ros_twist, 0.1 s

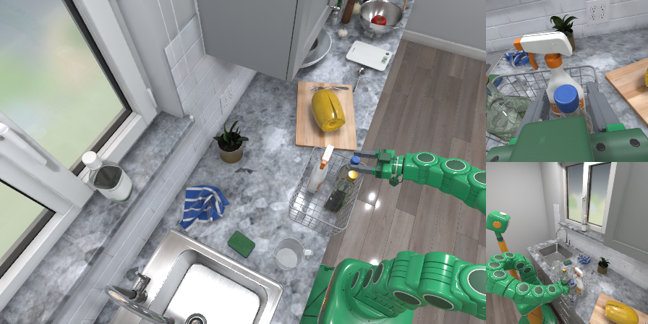R 283 -356 230, 93 8 -35, 9 -100 0, 54. Camera 395 293 1169, 24 -43 -87, -89 -45 -2

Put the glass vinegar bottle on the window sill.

twist: {linear: {x: 0.046, y: 0.001, z: -0.018}, angular: {x: 0.00, y: 0.00, z: 0.00}}
gripper: {position: 0.054}
